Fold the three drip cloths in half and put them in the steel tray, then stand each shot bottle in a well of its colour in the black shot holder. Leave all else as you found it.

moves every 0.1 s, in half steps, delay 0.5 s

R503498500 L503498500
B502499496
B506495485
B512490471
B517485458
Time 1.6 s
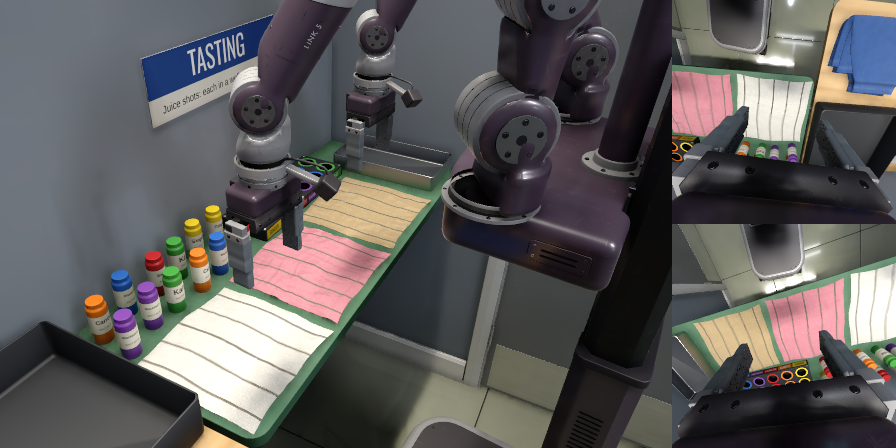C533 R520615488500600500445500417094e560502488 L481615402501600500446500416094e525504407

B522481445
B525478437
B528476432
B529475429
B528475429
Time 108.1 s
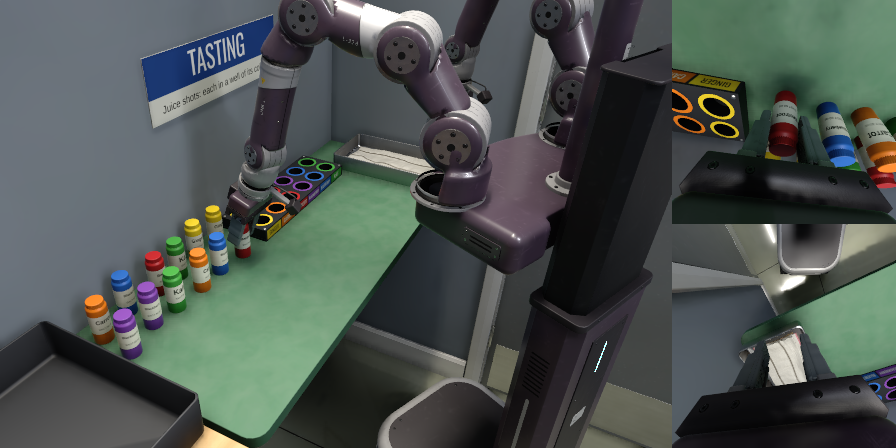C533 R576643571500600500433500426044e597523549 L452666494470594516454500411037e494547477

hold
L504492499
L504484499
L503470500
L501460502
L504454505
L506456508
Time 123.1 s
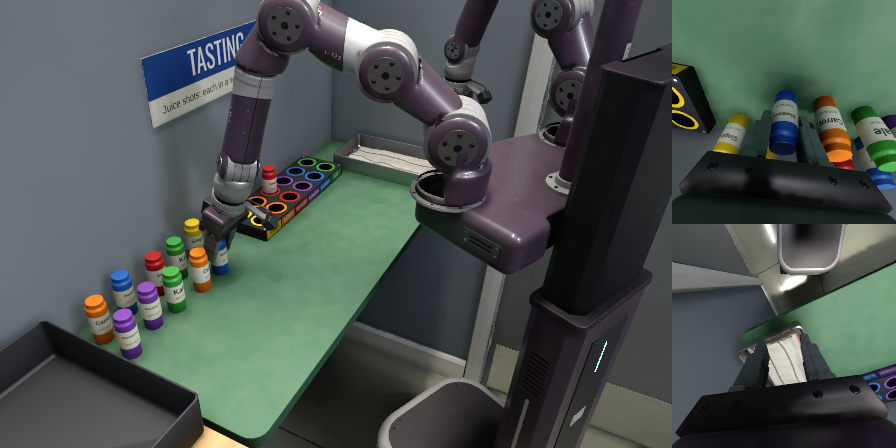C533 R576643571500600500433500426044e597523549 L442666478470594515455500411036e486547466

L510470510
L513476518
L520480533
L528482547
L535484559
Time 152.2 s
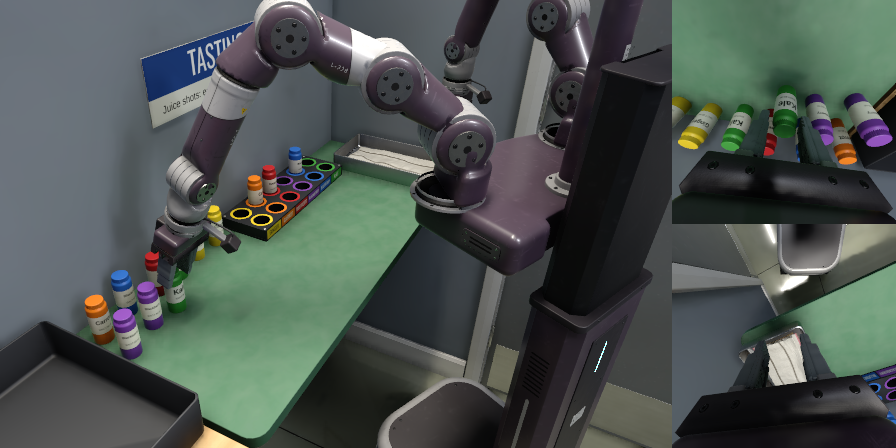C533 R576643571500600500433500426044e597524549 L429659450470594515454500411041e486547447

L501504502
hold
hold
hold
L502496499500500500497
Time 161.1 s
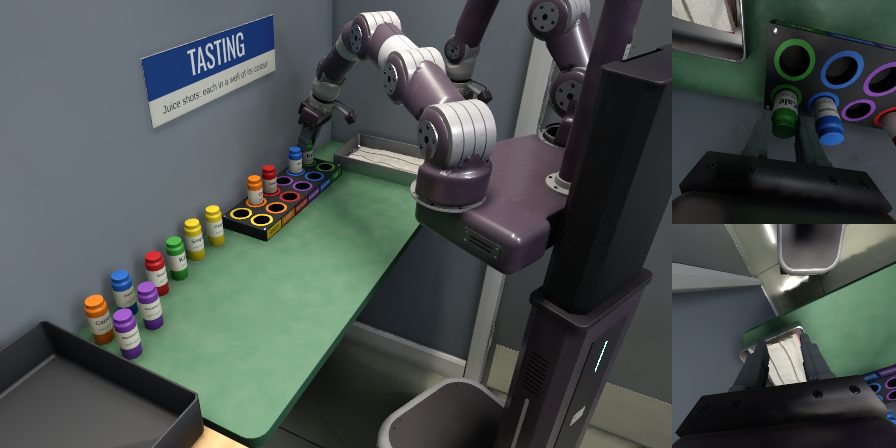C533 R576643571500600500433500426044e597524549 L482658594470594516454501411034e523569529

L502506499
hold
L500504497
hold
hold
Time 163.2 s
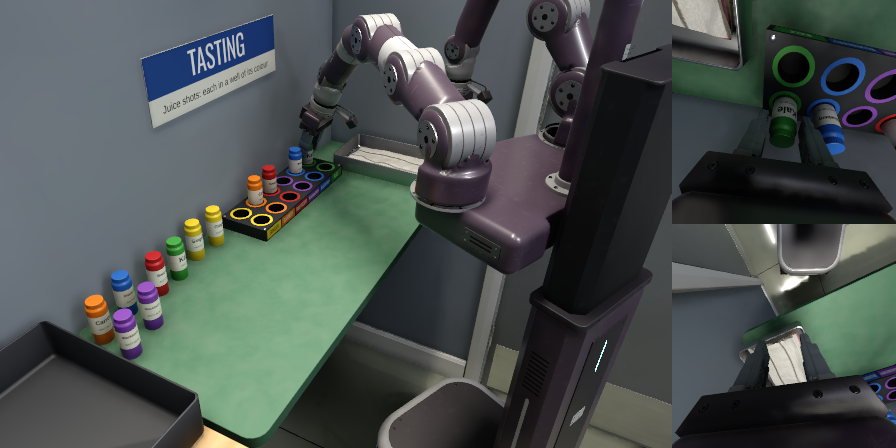C533 R576643571500600500433500426044e597524549 L483660593470594516454500411044e524569529

L484478455
L475484446
L470488437
L467490430
L463490425
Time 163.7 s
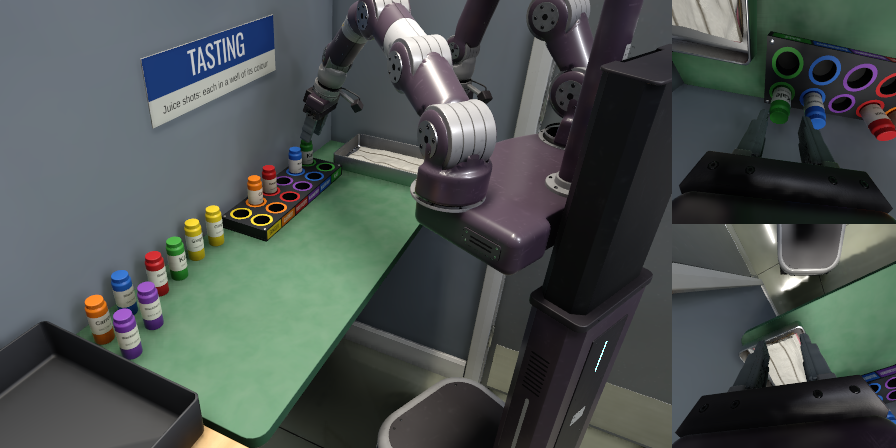C533 R576643571500600500433500426044e597524549 L486647589470594516454501411044e526556525

L460492420
L458492414
L457494410
L453494408
L452494406
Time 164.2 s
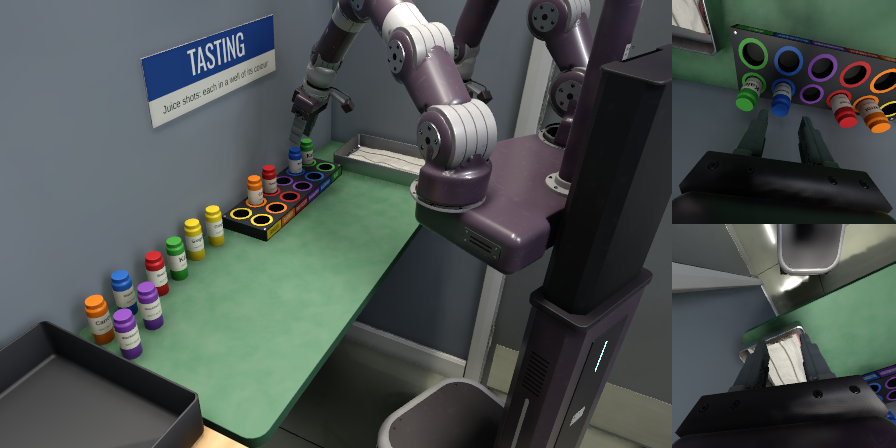C533 R576643571500600500433500426044e597524549 L479643574470594516454501411044e522546517

L452494406
L453496405
L453496408
L454496409
L457498412498498501500
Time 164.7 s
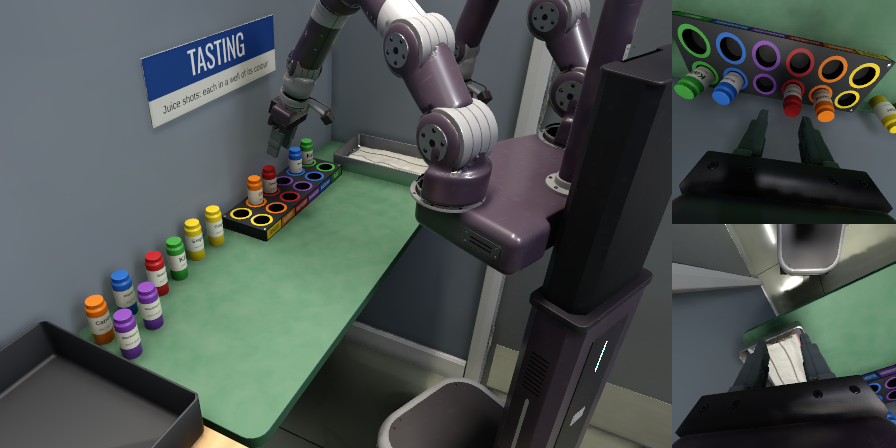C533 R576643571500600500433500426044e597524549 L467642550470594516454501411044e515538504

L457498412
L460498417
L463498415498500501500
L469500413e478498457
L473502410e478498454
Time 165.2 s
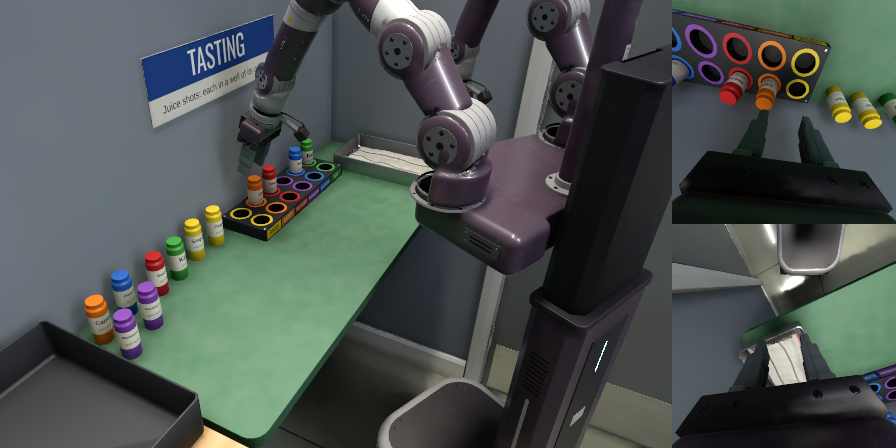C533 R576643571500600500433500426044e597524549 L454641525470594517454501411044e507534490

L475502411497500502500e481502454
L479504408e484504452
L481504409497500500500e485506451
L483506410e485510454
L483508410e484512449
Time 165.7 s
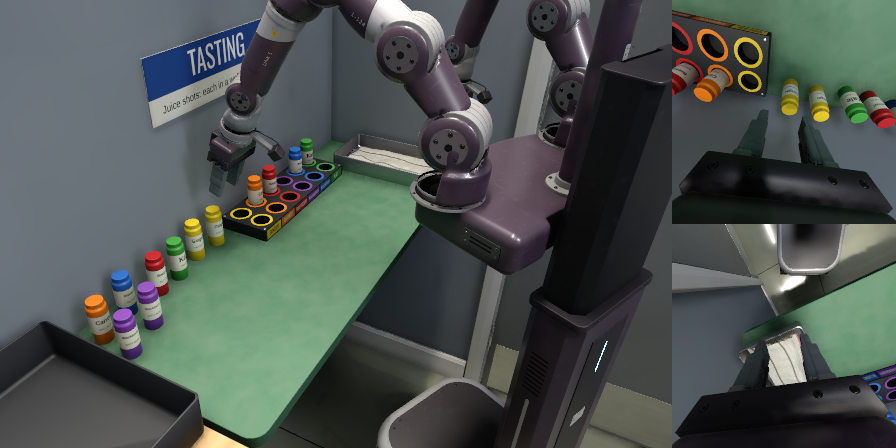C533 R576643571500600500433500426044e597523549 L443641502470594517454501411044e501533477

L481508409e483514450
L481508412e484514452
L482508416
L482508423
L481510432
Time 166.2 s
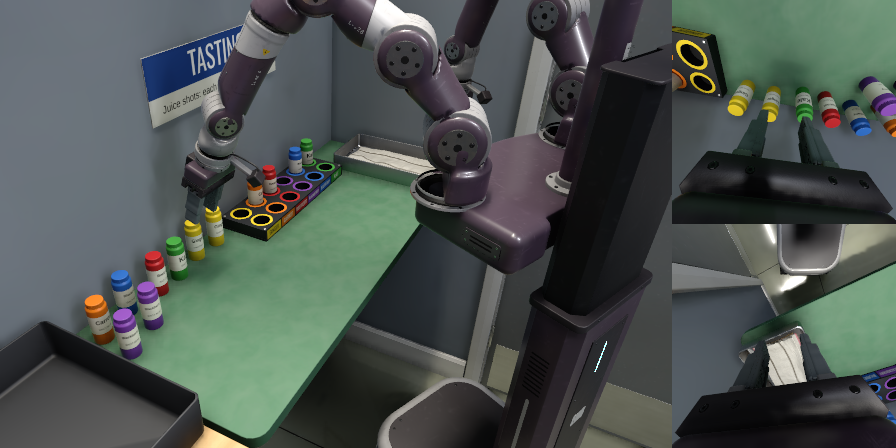C533 R576643571500600500433500426044e596523549 L437643477470594516454501411044e497534464

L480510437
L482508446
L485506456
L486506465
L488506474
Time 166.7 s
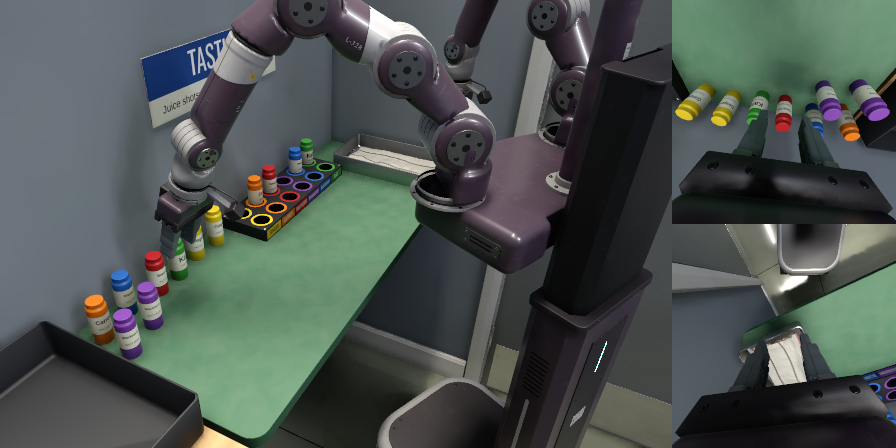C533 R576643571500600500433500426044e596523549 L431646454470594516454501411044e493538450

L492508479
L496506485
L498504491
hold
hold
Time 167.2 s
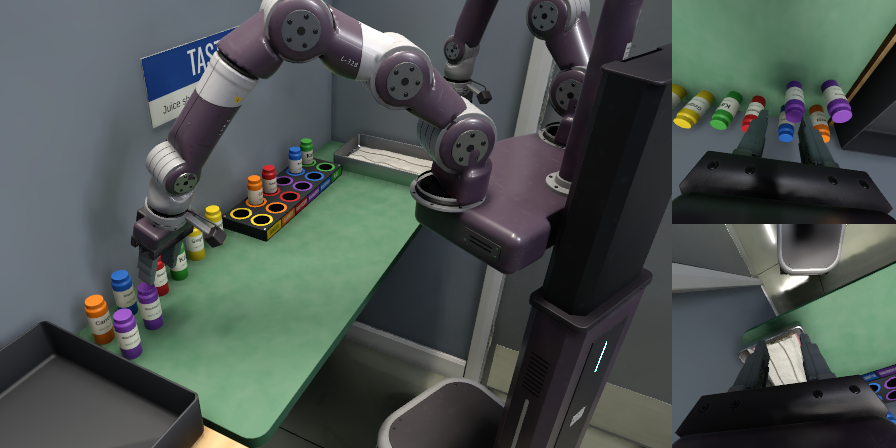C533 R576643571500600500433500426044e596523549 L425649440470594516454500411044e489544442

hold
hold
L503498500
L504498502
hold
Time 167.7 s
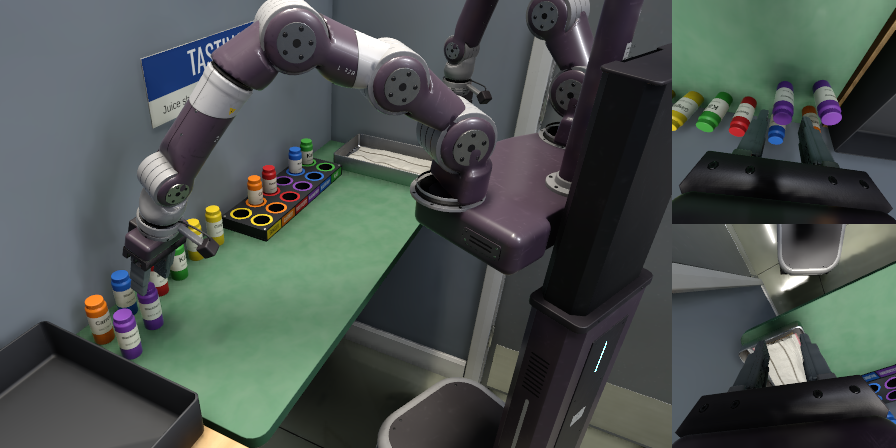C533 R576643571500600500433500426044e596523549 L423651436470594516454500411044e488547440

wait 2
L503500500
L503506500
L503512500500498500500
L502518499
L500522500
L498522501
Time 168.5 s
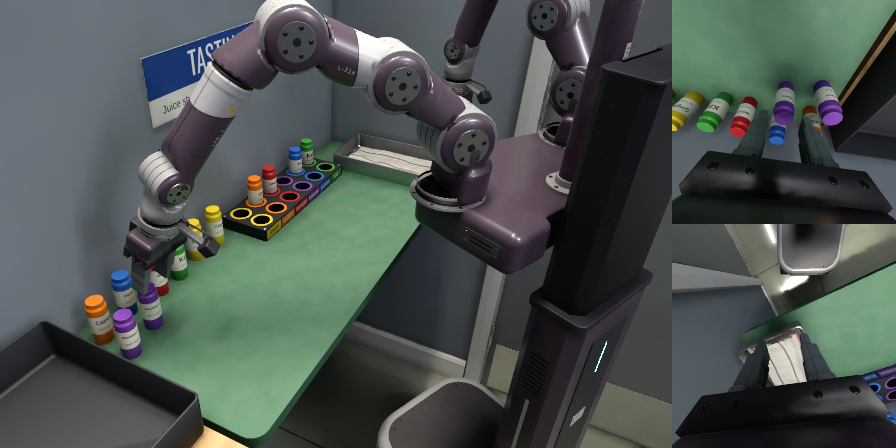C533 R576643571500600500433500426044e596523549 L424651437470594516454500411044e488547440

L498522504
L498522504
L495520504
L495520504
L492520503
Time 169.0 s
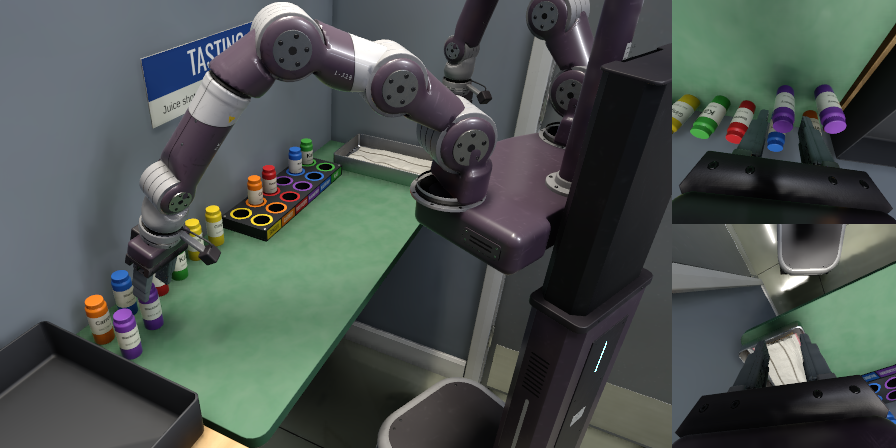C533 R576643571500600500433500426044e596523549 L423655437470594515455500411044e486550440

L491518504
L494512505
L498506501
L500502500
hold
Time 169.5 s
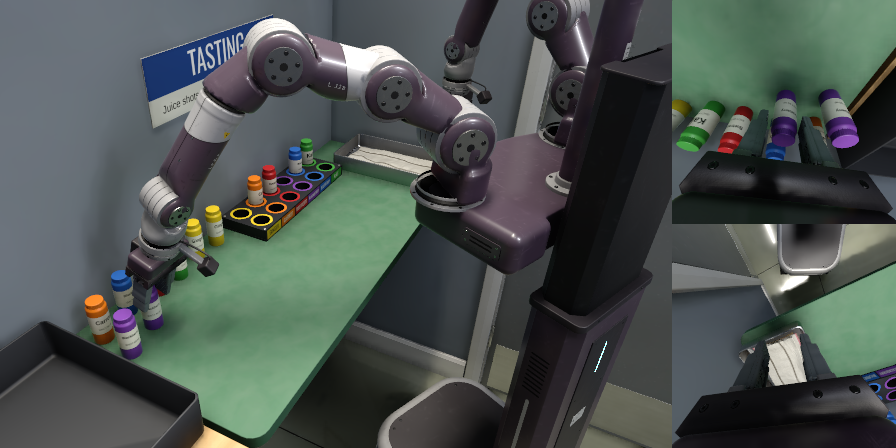C533 R576643571500600500433500426044e596523549 L421662438470594515455500411044e483555440

hold
L503496500500500500497
hold
hold
hold
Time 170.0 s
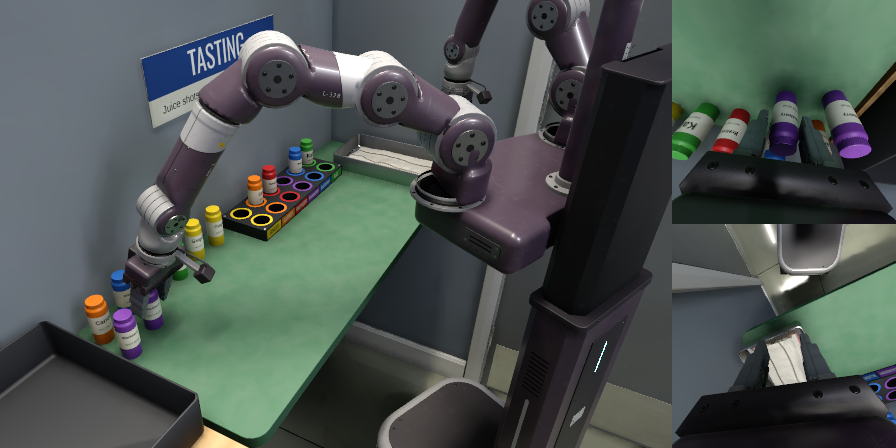C533 R576643571500600500433500426044e596523549 L419666439470594515455500411044e482559441

L503498500501500502497
hold
L504498499500500500497
hold
L502496499500500500497
hold
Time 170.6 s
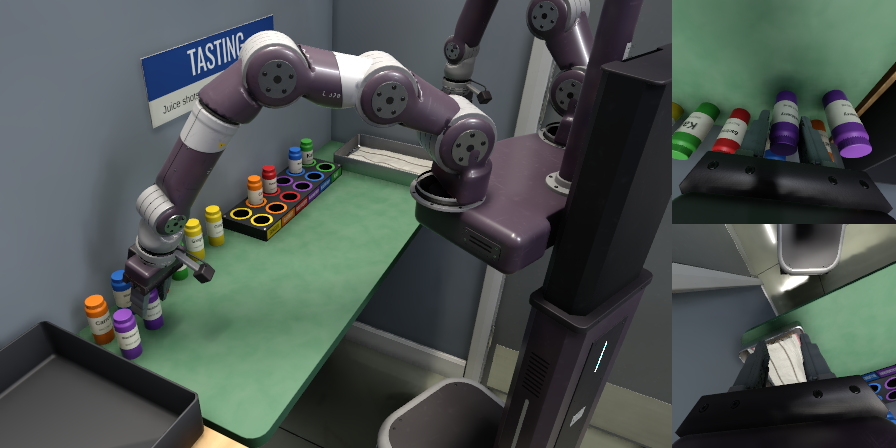C533 R576643571500600500433500426044e596523549 L419665439470594515455500411041e482559441

hold
L503498500
hold
hold
L503494500
L503488500
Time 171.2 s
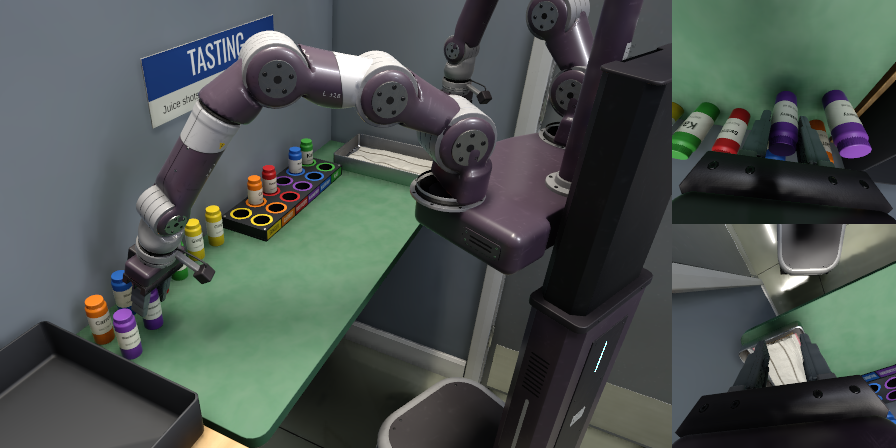C533 R576643571500600500433500426044e596523549 L419666439470594516455500411037e482559441

L503480500
L503474500
L503468500
L502460499
L502452499
L504446502
L505436514
L505428526
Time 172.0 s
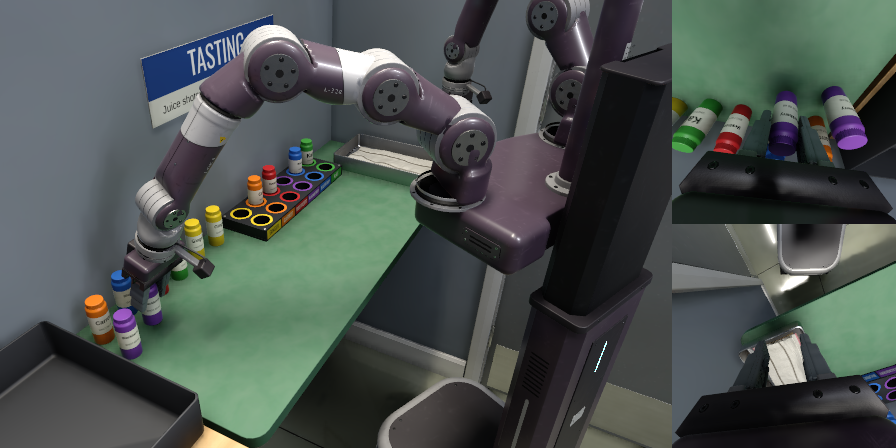C533 R576643571500600500433500426044e596523549 L420662439470594516455500411037e483556441

L510434540
L514448552
L518468557501502502500
L522484559
L525490564
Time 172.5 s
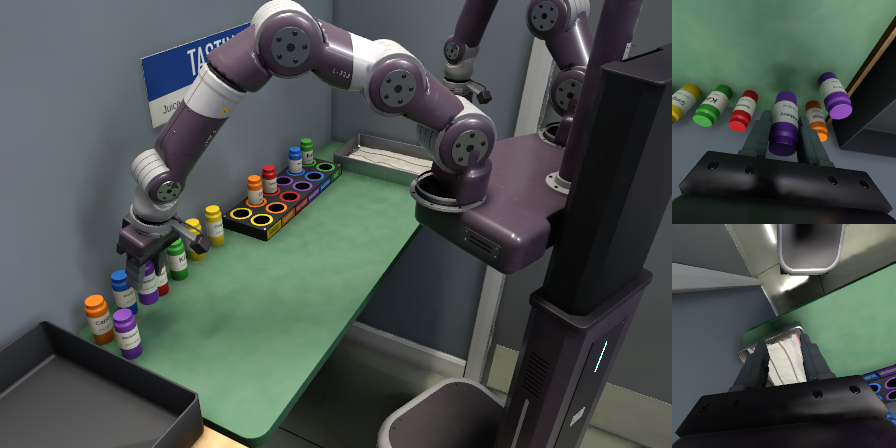C533 R576643571500600500433500426044e596523549 L420649440470594515455500411037e487547443

L527492570
L531492574
L535492579
L535492579
L534494582
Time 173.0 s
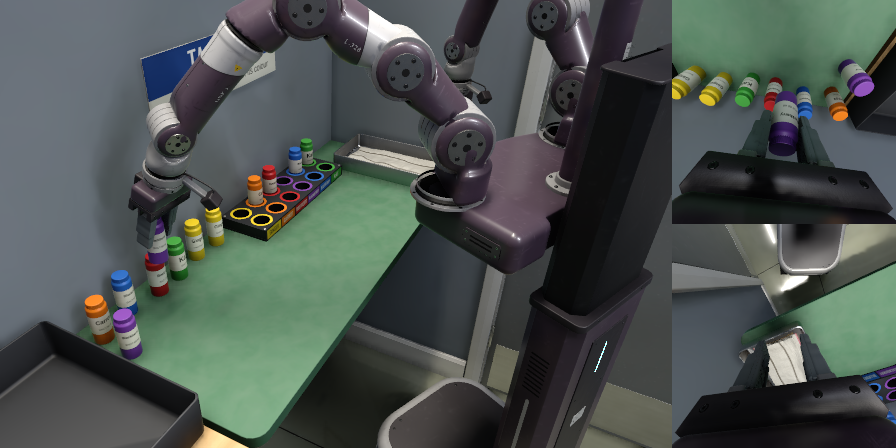C533 R576643571500600500433500426044e596523549 L423638454469594516454500411037e493538451

L535494584
L538494584
L539496581
L539496581
L537496580
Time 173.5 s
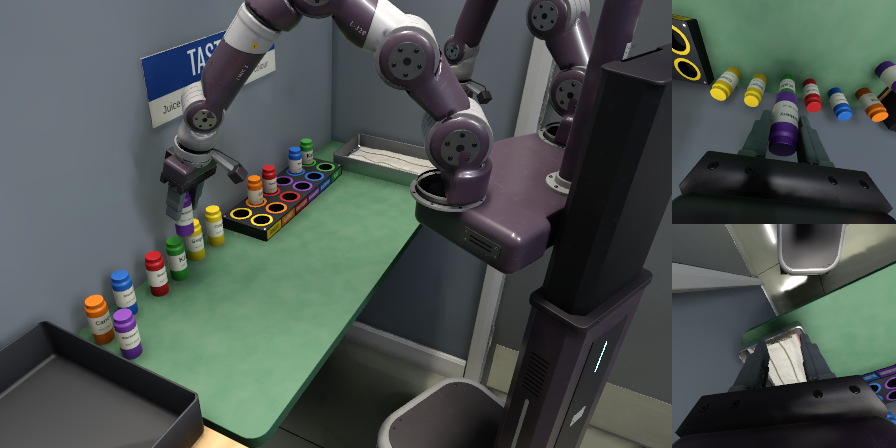C533 R576643571500600500433500426044e596523549 L431637475469594515454500411037e498533462

L535496576
L536496578
L539496578504502499500
L540498580
L543498580502500499500
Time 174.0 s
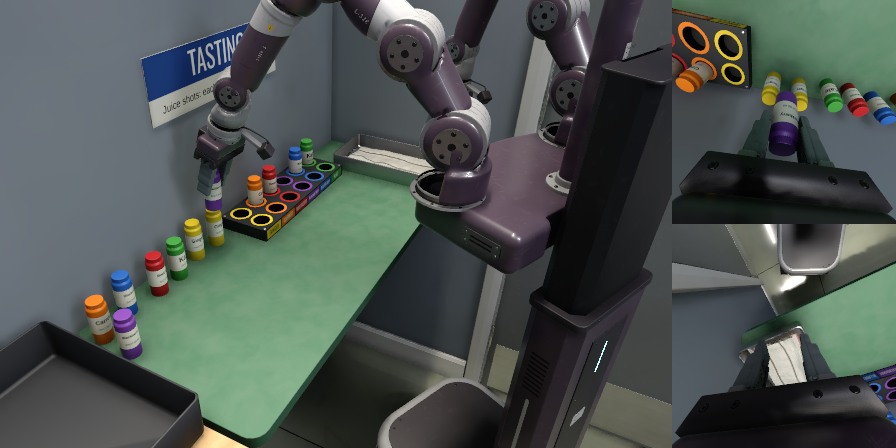C533 R576643571500600500433500426044e596523549 L441636497469594515455499411037e503530474

L543500580
L542502579
L539502576
L540502573
L537502572
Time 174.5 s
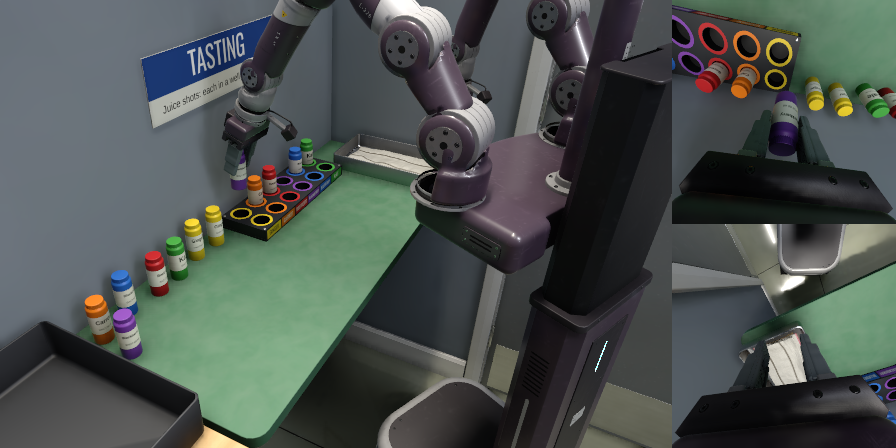C533 R576643571500600500433500426044e596523549 L450636519469594516454500411037e508530486

L533504568
L531504564
L529508561
L522518559
L514530555
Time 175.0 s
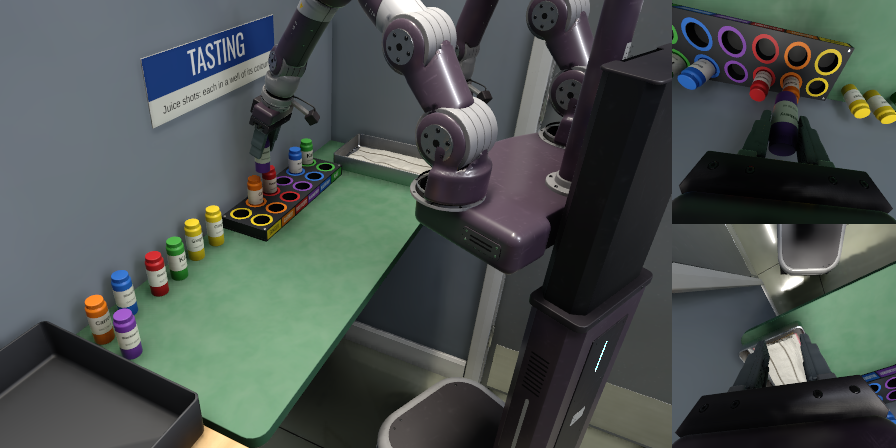C533 R576643571500600500433500426044e596523549 L461637541469594515455500411037e514533497

L505542544
L502546529
L500542513
L500534503
L499528498
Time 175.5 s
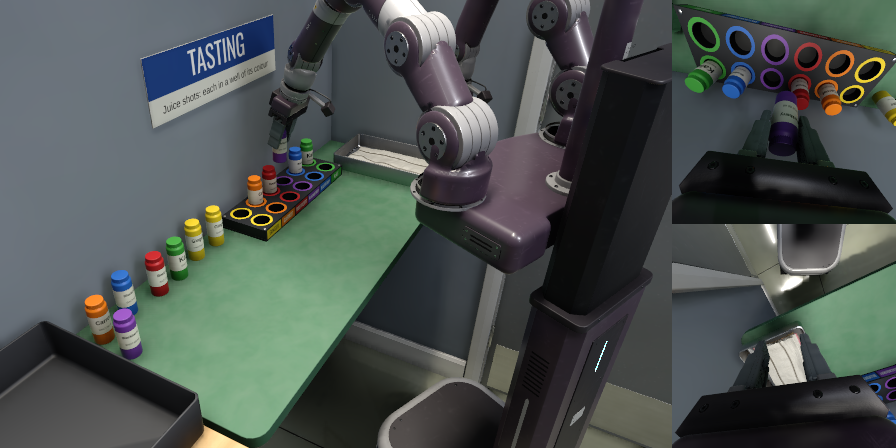C533 R576643571500600500433500426044e596523549 L468640559469594515455500411037e517540508

L499522498
L500516497
L502508499
L502502499
hold
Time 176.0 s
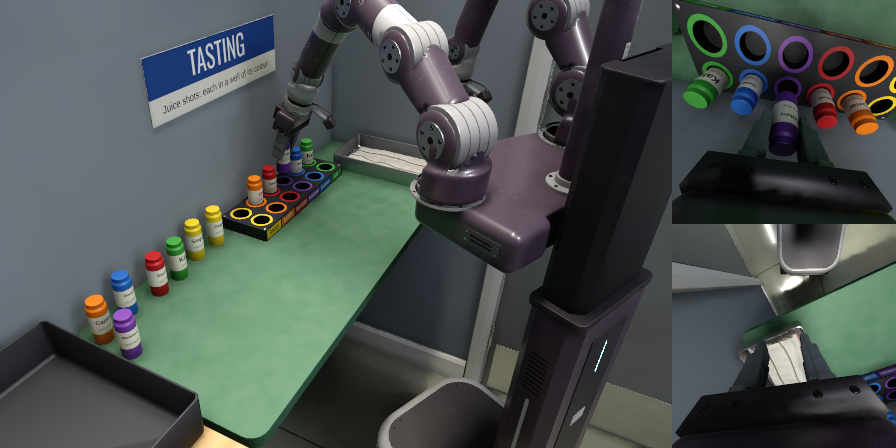C533 R576643571500600500433500426044e596523549 L469652566469594515455500411037e515550515

hold
hold
hold
hold
L499498496
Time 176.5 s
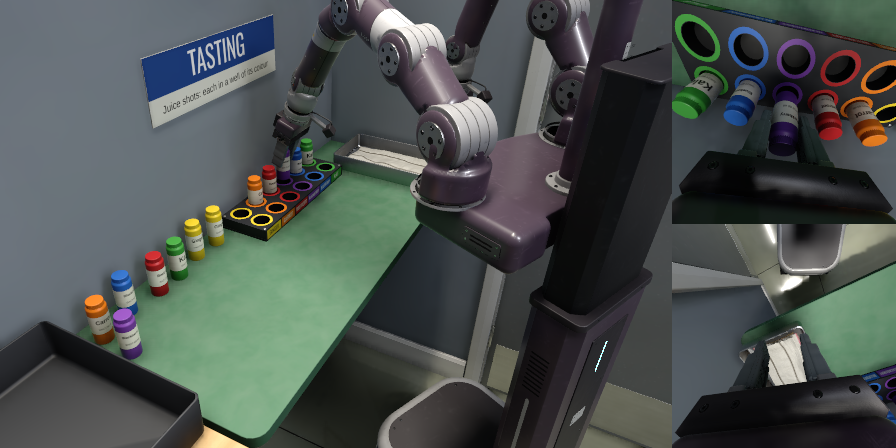C533 R576643571500600500433500426044e596523549 L469656566469594516455500411037e514553516

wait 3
L502498499
L502500499
L502506499
L502510499
L502510499
L502510499
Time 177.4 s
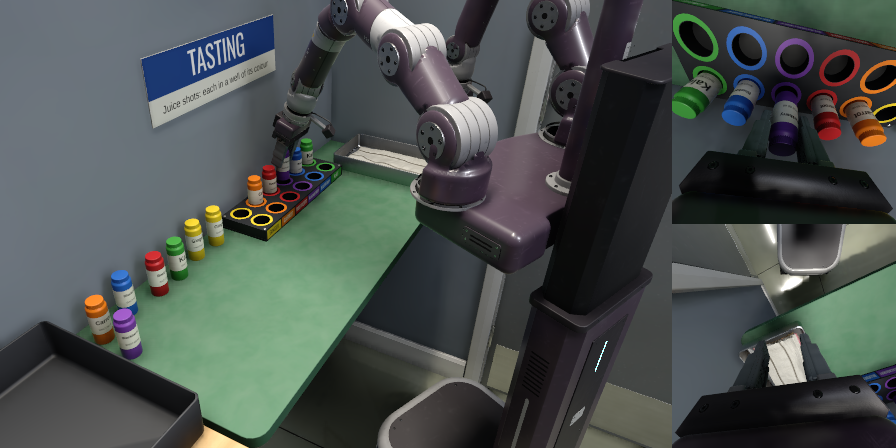C533 R576643571500600500433500426044e596523549 L468656566469594516455500411037e514553516

L502512499
L502512499
L502510499
L502510499
L502510499
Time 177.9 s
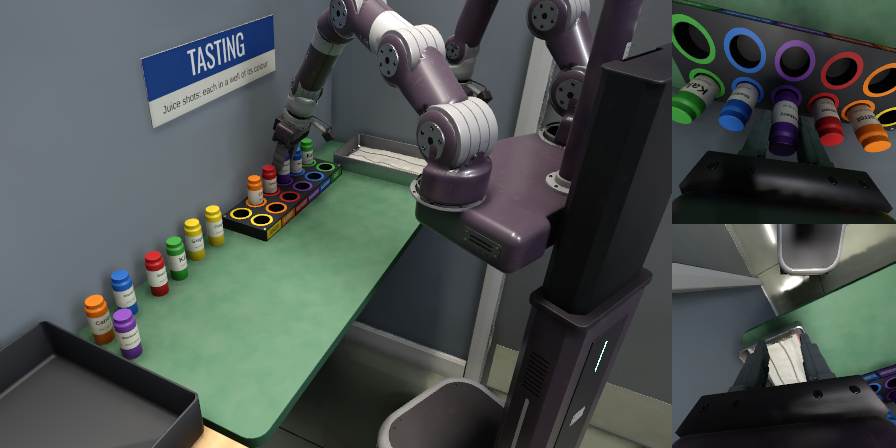C533 R576643571500600500433500426044e596523549 L468658566469594516455500411037e514554517

L502508499
L502506499
L502504499
L502500499500502500500
hold
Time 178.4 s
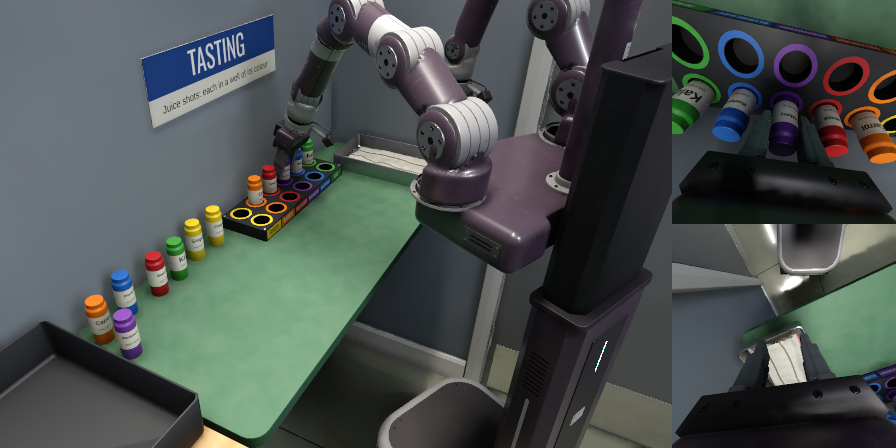C533 R576643571500600500433500426044e596523549 L468662566469594516455500411037e513557518

hold
L500498497502500499507
hold
hold
hold
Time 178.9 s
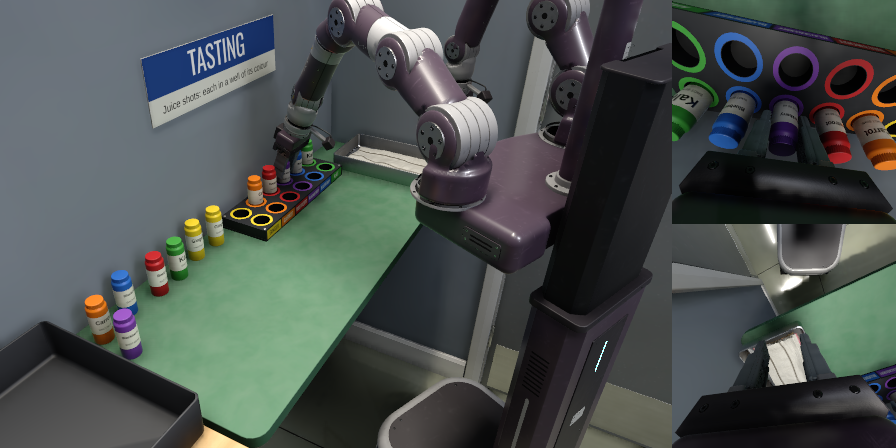C533 R576643571500600500433500426044e596523549 L468664566469594516454500411037e513559518

hold
hold
L505490496
L506482495
L511470494
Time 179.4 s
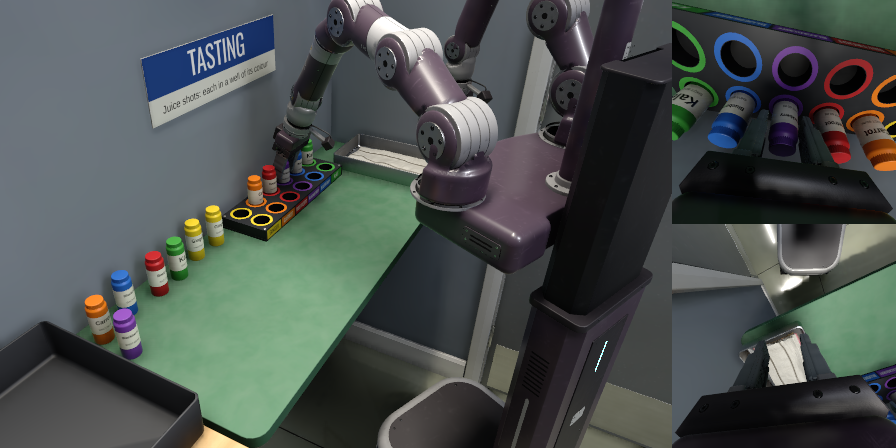C533 R576643571500600500433500426044e596523549 L468664566470594516454501411044e512559518

L516458491
L516440485
L515432476
L502438466
L488456457
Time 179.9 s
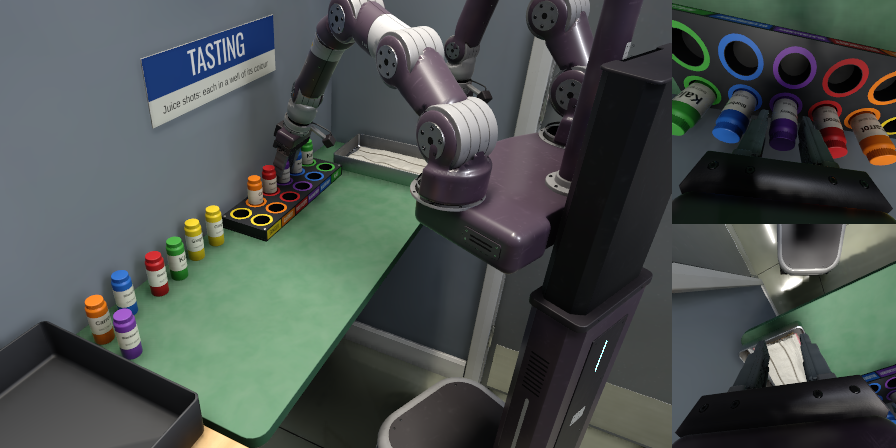C533 R576643571500600500433500426044e596523549 L469662566470594516454501411044e513557518

L474470442
L467478430
L461484422498498501500
L458486414
L458490414
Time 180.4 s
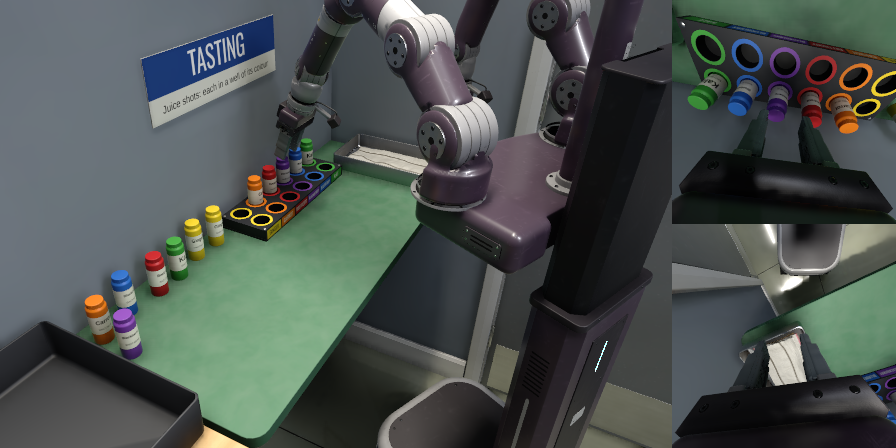C533 R576643571500600500433500426044e596523549 L471646560470594517454501411044e517544511

R502498499 L459496418
L459502423
L457506427
L457512427
L459516428
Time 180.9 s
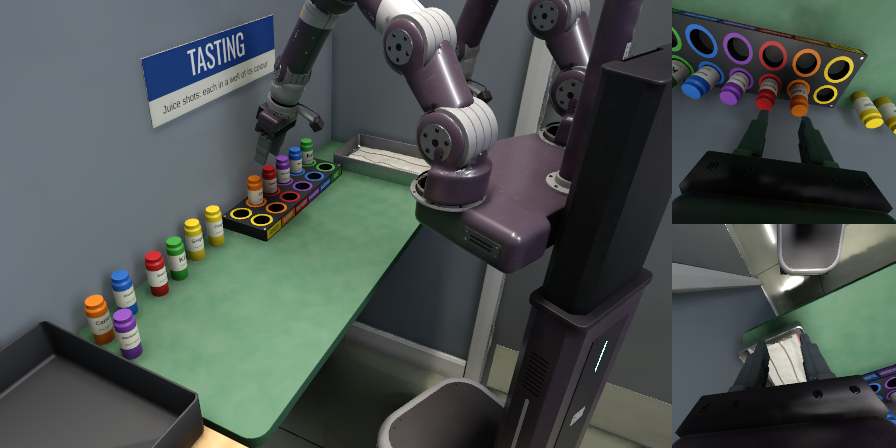C533 R576643571500600500433500426044e596523549 L461641539470594516454501411044e513536499

L460518430498500501500
L463520435
L472520446
L479518456498500501500
L489512468
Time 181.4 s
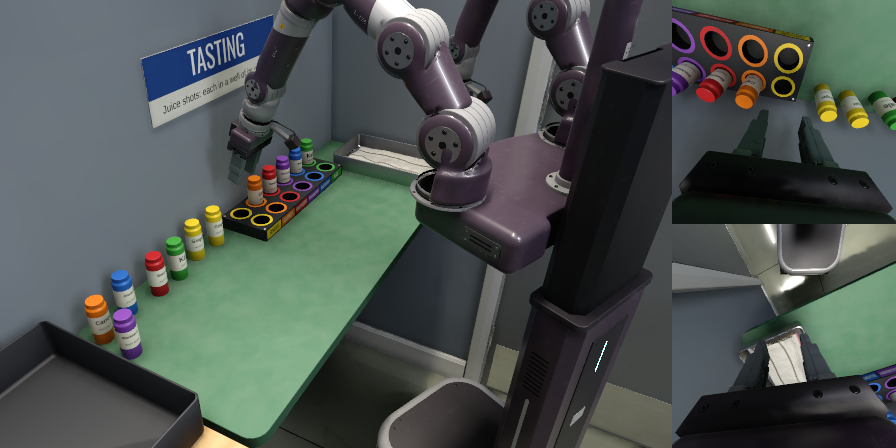C533 R576643571500600500433500426044e596523549 L450644519470594517454501411044e505535488

L495508484
L500502493
hold
hold
L502498499
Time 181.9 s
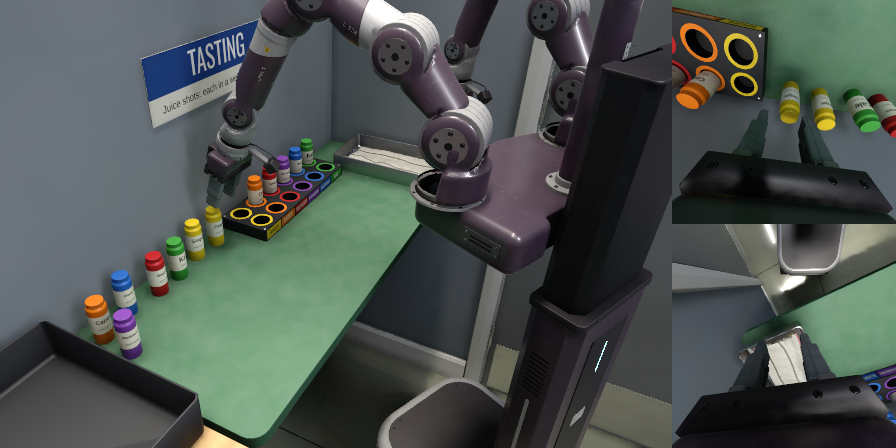C533 R576643571500600500433500426044e596523549 L441649505470594516454501411044e497539480

hold
L502500499
L502502499
L500508500
L498516501498498501500
L498522501
L497522502
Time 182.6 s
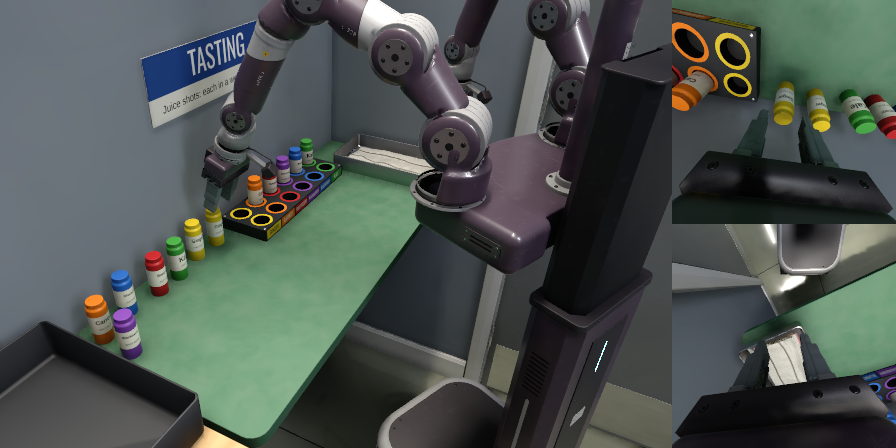C533 R576643571500600500433500426044e596523549 L440650503470594516454501411044e496540479

L497522502
L497522502
L494522502
L494522502
L495522504
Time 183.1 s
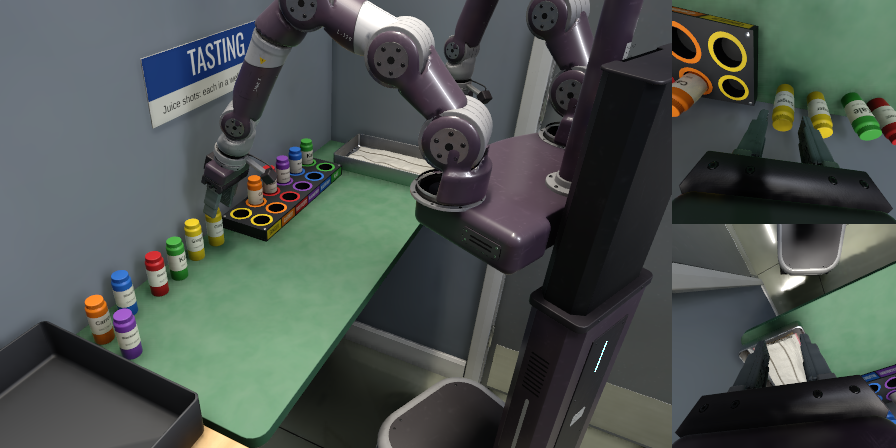C533 R576643571500600500433500426044e596523549 L439655504470594515455500411044e494543481

L495520504
L495514504
L497510502
L498504501
hold
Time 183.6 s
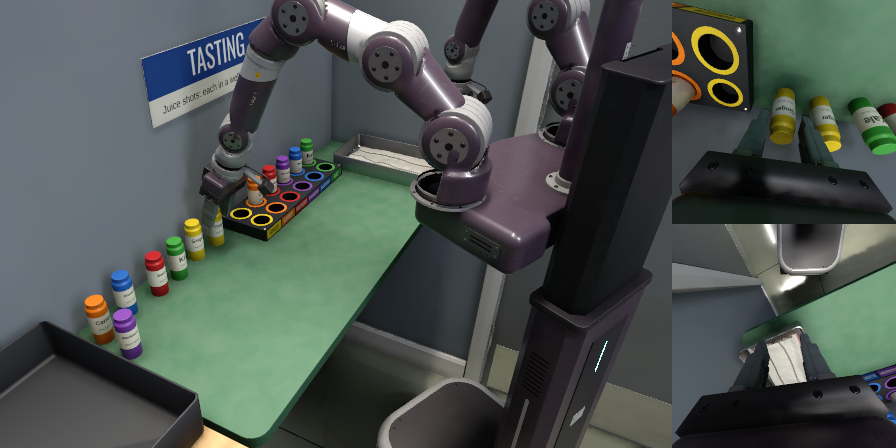C533 R576643571500600500433500426044e596523549 L437662504470594515455500411044e491549482

hold
hold
hold
hold
L504498499
